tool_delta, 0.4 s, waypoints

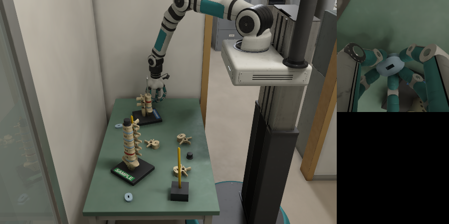R -79 884 1636, -3 100 3, -17 2 -99, 26, tips 0 -28 146, 27 -8 146, 10 14 146, -10 14 146, -28 -9 146. Base. Camera 1679, 0 51 86, 100 0 0

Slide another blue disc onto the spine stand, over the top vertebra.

R456488418511474526485t500509496i489501496m496491495r505491495l510503496 B500500500
